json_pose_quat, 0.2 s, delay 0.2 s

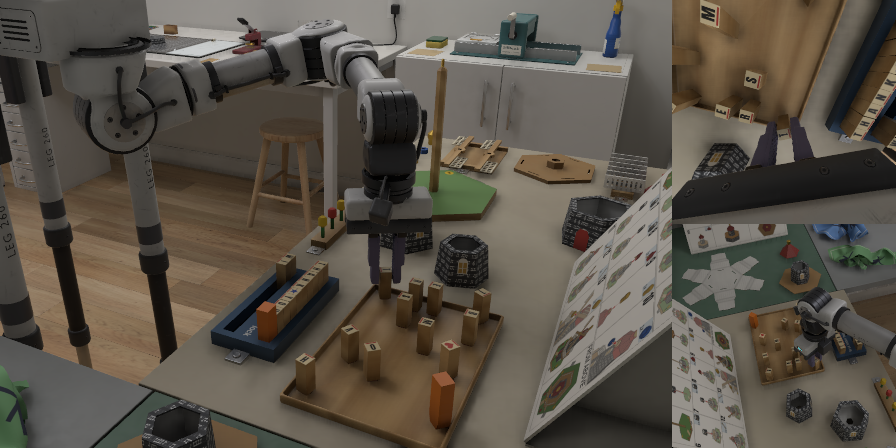R 692 18 45, 1 1 -100, -86 -51 -1, 19. Camera 987 -705 495, -41 80 -43, 89 46 0
{"arm": {"position": [0.692, 0.018, 0.045], "rotation": [0.004, -0.868, 0.497, -0.001], "gripper": 0.019}}

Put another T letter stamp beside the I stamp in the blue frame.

{"arm": {"position": [0.688, 0.015, 0.052], "rotation": [0.004, -0.863, 0.505, -0.001], "gripper": 0.000}}
